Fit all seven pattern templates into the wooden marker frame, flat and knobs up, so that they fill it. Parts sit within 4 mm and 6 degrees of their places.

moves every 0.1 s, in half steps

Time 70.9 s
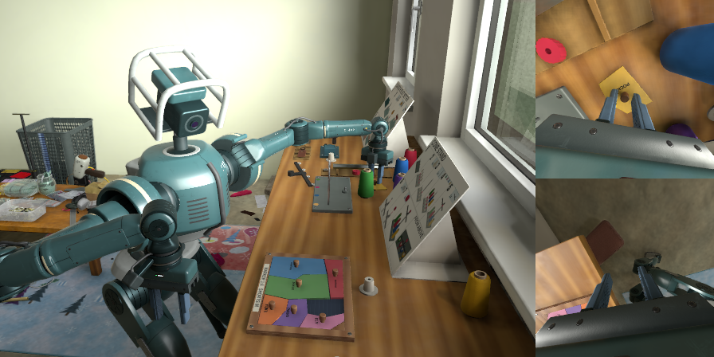C521 R450643431501600500403501525046e378609421 L599663648500600499574500433025e524611646

L500506500
hold
L500500500500500500475
hold
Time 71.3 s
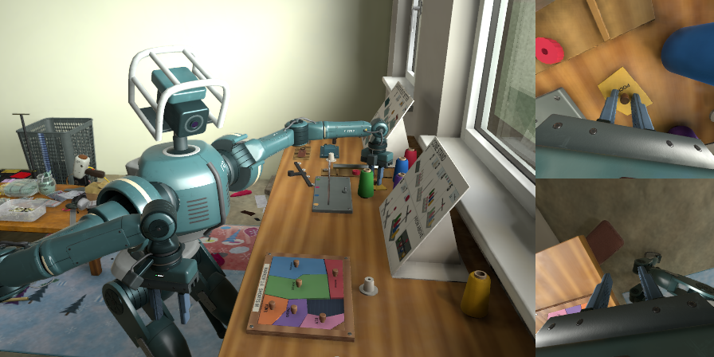C521 R450643431501600500403501525046e378609421 L599664648500600499574499433019e524611646

hold
hold
hold
hold
L500476500
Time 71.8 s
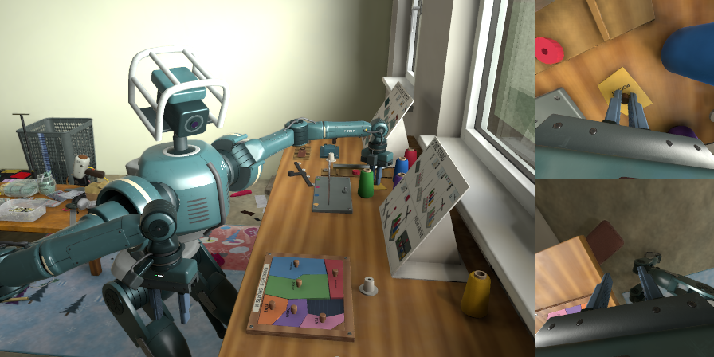C521 R450643431501600500403501525046e378609421 L599664648500600499574500433014e524611646

L500448500500498500500
L501420497500494500500
L498404494501490502500
L495394486501488502500
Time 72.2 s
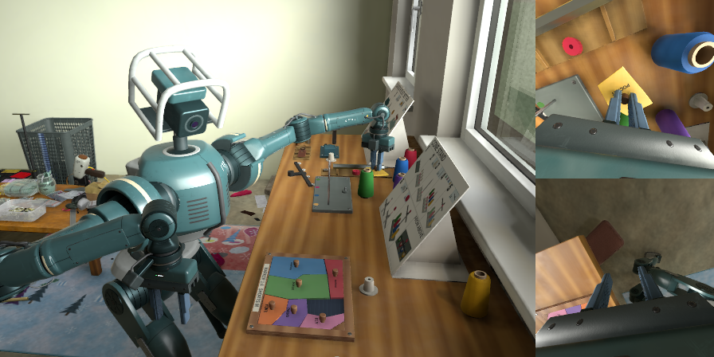C521 R450643431501600500403501525046e378609421 L599646647500600499577500436014e525608644

L493394476500486500500
L487404456500484500500
L482420438501484502500
L477450416501484502500
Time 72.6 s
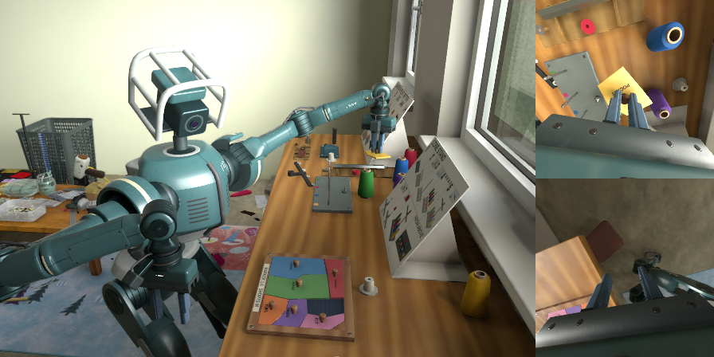C521 R450643431501600500403501525046e378609421 L596628636500600500584500446014e527602642

L471480401500482500500
L468496396500482500500
L468502393498480501500
L467502392498480501500
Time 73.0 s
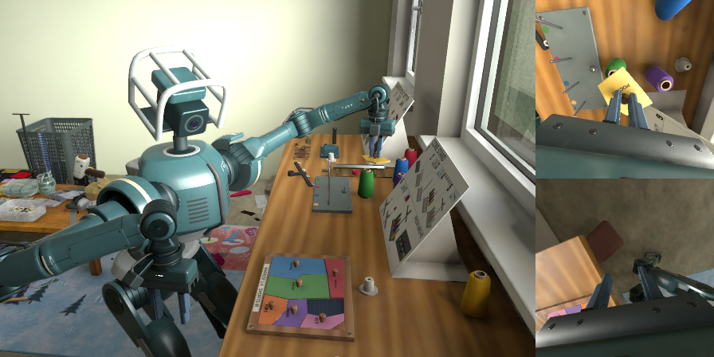C521 R450643431501600500403501525046e378609421 L589626615500600501591500458014e526602642

L466502393498480501500
L463502392498480501500
L464504394498478501500
L463502392498478501500e514476478
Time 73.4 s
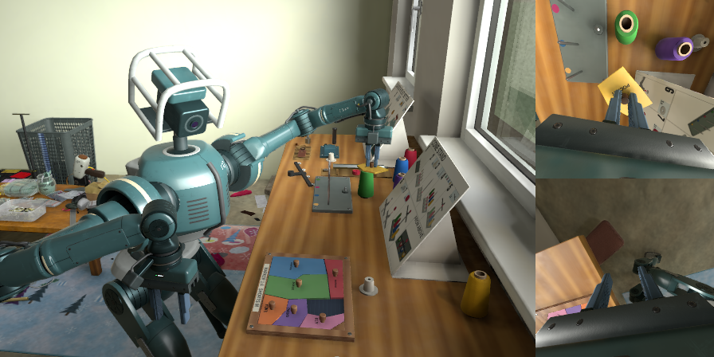C521 R450643431501600500403501525046e378609421 L581627593500600501596500472014e529600639

L463502392498478501500e517468472
L461500393498478501500e520466465
L462502395498476501500e521468459
L462502395500476500500
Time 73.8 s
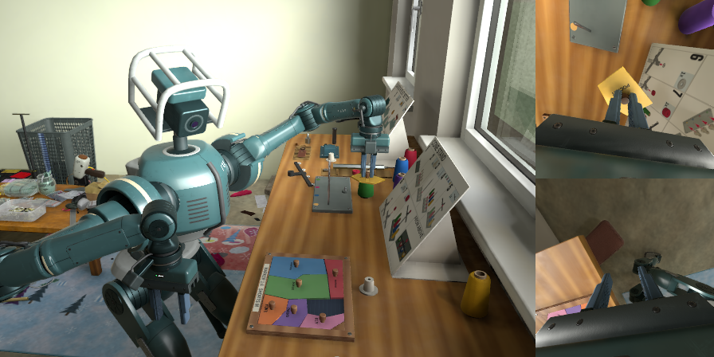C521 R450643431501600500403501525046e378609421 L573627571500600500599501488014e533593632

L462500395499478498500
L460500394499478498500
L461502396498476501500
L461500396498476501500e519462429
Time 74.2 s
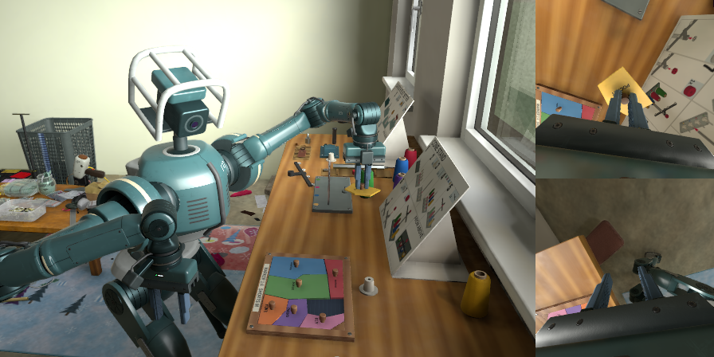C521 R450643431501600500403501525046e378609421 L566627552500600501600500502014e538586619

L461500396498478501500e514460425
L459500397499478498500e512464422
L461500396500478500500e510470416
L461500396498478501500e505472412
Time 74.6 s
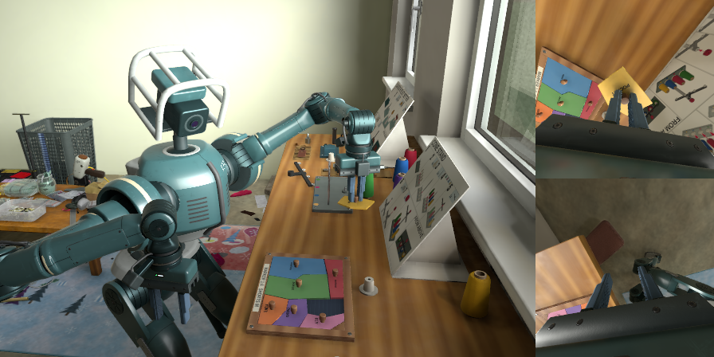C521 R450643431501600500403501525046e378609421 L556627527499600501598500520014e540579602

L461500396498478501500
L458500396499478498500
L459502397499480498500
L459504397500480500500
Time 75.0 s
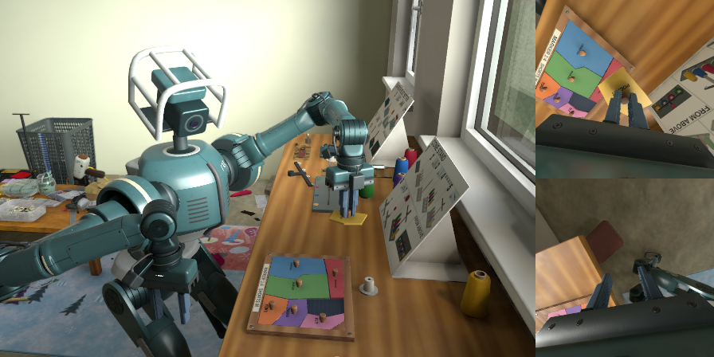C521 R450643431501600500403501525046e378609421 L547627506500600500594500535014e540574582

L459508397498480501500
L459514397498480501500e474496402
L461520401499482498500
L462530402499484498500
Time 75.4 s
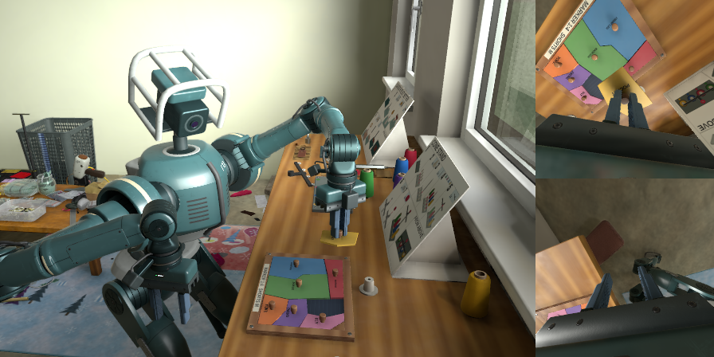C521 R450643431501600500403501525046e378609421 L539631484500600501588500548014e534574561

L465542406500484500500
L466556414498484501500
L471570425497486499500
L479576449499488498500
